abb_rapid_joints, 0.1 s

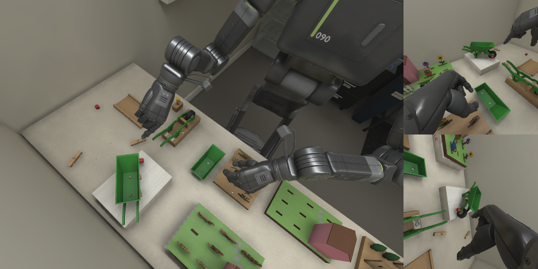R joints 5 18 10 122 12 -86 -37, 427 -371 962, 16 -50 -85, 91 41 -7, 63, tips 15 -7 125, 15 99 126, 6 43 74, -10 40 66, -21 39 59. L joints 34 21 -58 101 42 -52 47, 406 -79 910, -23 -51 -83, -91 41 0, 13, tips 15 -27 124, 16 -67 126, 6 -43 75, -10 -40 66, -21 -39 60. Torso joints 393. Base. Camera 649 -136 1457, -47 -13 -87, -48 87 13
T_ROB_R: MoveAbsJ [5.4,18.5,9.9,122.1,12.0,-86.1,-36.8], vmax, fine, tool0;
T_ROB_R: g_MoveTo 63.1;
T_ROB_R: Set_thumb [14.9,-6.9,124.6];
T_ROB_R: Set_index [15.2,98.9,125.9];
T_ROB_R: Set_middle [6.4,43.3,73.9];
T_ROB_R: Set_ring [-9.6,40.0,65.7];
T_ROB_R: Set_little [-21.3,38.8,59.2];
T_ROB_L: MoveAbsJ [34.5,21.3,-58.3,100.6,41.6,-52.1,46.6], vmax, fine, tool0;
T_ROB_L: g_MoveTo 13.5;
T_ROB_L: Set_thumb [15.2,-26.7,124.2];
T_ROB_L: Set_index [15.7,-67.0,125.7];
T_ROB_L: Set_middle [6.1,-43.4,74.7];
T_ROB_L: Set_ring [-10.0,-40.1,65.7];
T_ROB_L: Set_little [-21.5,-38.9,60.1];
Set_torso [393.3];
Set_base [0.0,0.0,0.0];

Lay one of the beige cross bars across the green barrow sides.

T_ROB_R: MoveAbsJ [5.8,15.7,12.6,118.3,9.6,-84.2,-32.0], vmax, fine, tool0;
T_ROB_R: Set_thumb [14.9,-7.0,124.6];
T_ROB_R: Set_index [15.2,100.7,126.0];
T_ROB_R: Set_middle [5.7,43.9,73.2];
T_ROB_R: Set_little [-21.1,38.8,59.3];
T_ROB_L: Set_thumb [15.3,-26.4,124.3];
T_ROB_L: Set_index [15.6,-67.1,125.7];
T_ROB_L: Set_middle [6.1,-43.4,75.0];
T_ROB_L: Set_ring [-10.0,-40.2,65.5];
Set_base [0.0,-0.1,0.0];
